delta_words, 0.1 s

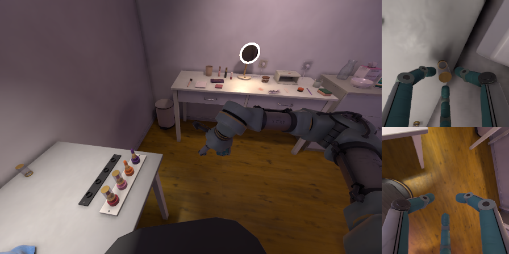R 83 437 394, -12 92 38, 83 -11 54, 49, tips 0 -33 146, 28 16 146, -28 17 146. L -796 520 57, -15 99 2, -74 -10 -66, 43, tips 0 30 146, 25 -15 146, -26 -15 147. Base. Camera 587, 0 63 77, 100 0 0

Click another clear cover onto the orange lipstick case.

R right 0 open 1t500500500i501500500m499500500 L down 13 tipaway 0t500500500i500500500m500500500
